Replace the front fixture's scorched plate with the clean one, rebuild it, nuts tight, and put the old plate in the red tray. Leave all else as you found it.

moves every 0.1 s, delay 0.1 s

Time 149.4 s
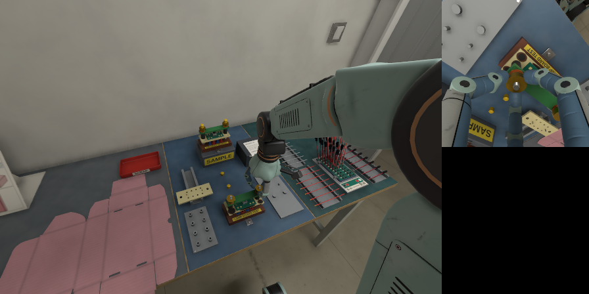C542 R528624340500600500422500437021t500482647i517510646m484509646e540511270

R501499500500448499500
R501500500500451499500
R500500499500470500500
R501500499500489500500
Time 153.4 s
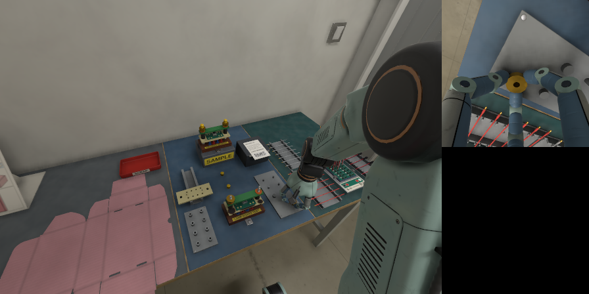C542 R563646342500600500463500593021t500482646i517510646m485510646e547517287

Rt501507497i489493495m509496496
R500499500t500502499i496498498m503499499
Rt500499500i501501500m499501500
Rt500497500i503502500m497502500
Rt500495500i504502500m496502500
R500498500t500487500i510505500m489506500
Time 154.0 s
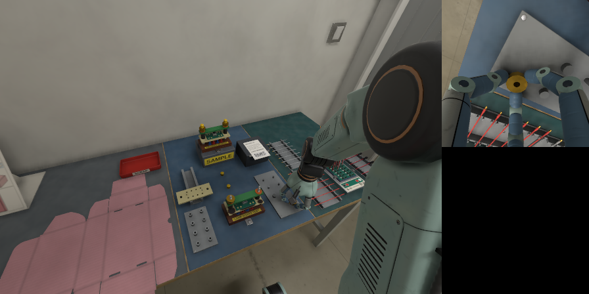C542 R563646342500600500463500593025t500480647i519512647m483511646e547517287

R500486500t500489500i507504500m491504501
R499473500500504500500t500493500
R496461499500521500500i501501500
R492456498500539500500
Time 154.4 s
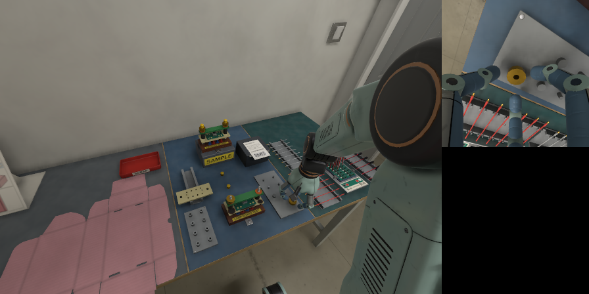C542 R563640342500600500465500594045t500469647i526516647m474515646e546515282

R484458497500546501500
R475463496500548501500
R465470494499549501500
R458478493499549501500
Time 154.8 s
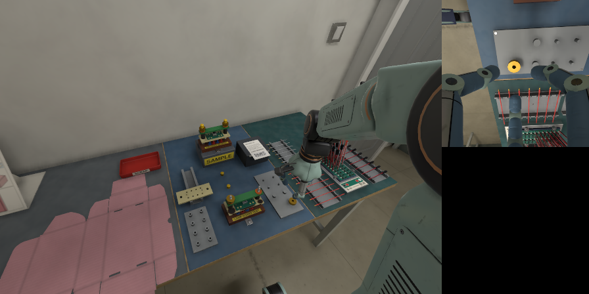C542 R558624341500600501520499598046t500469647i527516647m474515647e542511269

R453486492500550501500
R450492491500550501500
R448497491500550502500
R448500491500551502500
